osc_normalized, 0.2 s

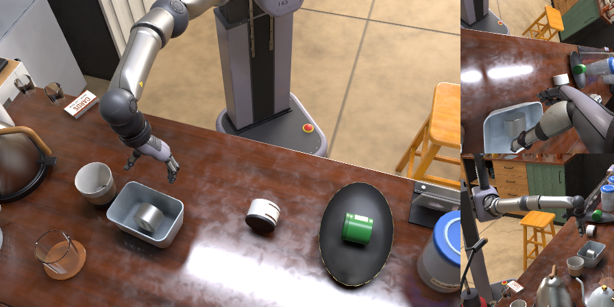R 478 -551 159, -1 -43 -90, 34 85 -41, 81, tips 13 -8 104, 18 87 105, 3 87 105, -11 88 102. Camera 1085 -567 1024, -54 18 -82, 42 90 -7

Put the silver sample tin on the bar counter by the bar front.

[0.064, -0.068, -0.075, 0.010, -0.140, -0.187, -1.00, 0.000, 0.000, 0.000, 0.000, 0.000, 0.000, 0.000, 0.000, 0.000, 0.000, 0.000, 0.000]
